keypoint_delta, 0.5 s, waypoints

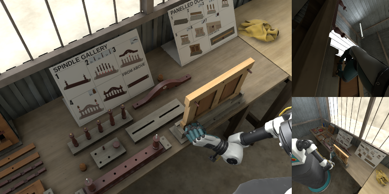R 180 961 540, -47 -22 85, -78 -35 -52, 0, tips 18 34 107, 20 52 107, 6 44 67, -10 42 59, -22 41 54. Base. Camera 1051, 0 82 58, 100 0 0

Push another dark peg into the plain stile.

R499500501510504506492496494t500493501i499511500m500500504r500500503l500499502 B500500500
